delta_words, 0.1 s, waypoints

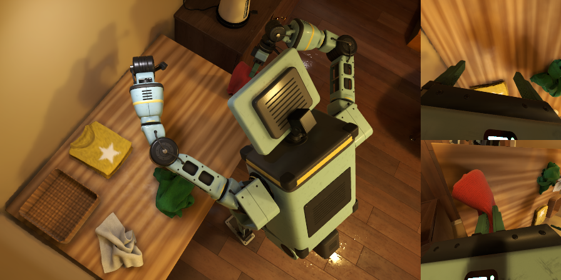R 307 1245 818, -28 85 -45, -35 -53 -77, 9. L -132 1223 674, 0 100 0, 49 0 -87, 108. Base. Camera 1412, 9 92 37, 100 -10 0

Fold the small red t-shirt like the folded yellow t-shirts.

R left 19 up 33 near 25 tipaway 10 ccw 3 tipright 4 close 3 L right 0 tipaway 0 B500500500
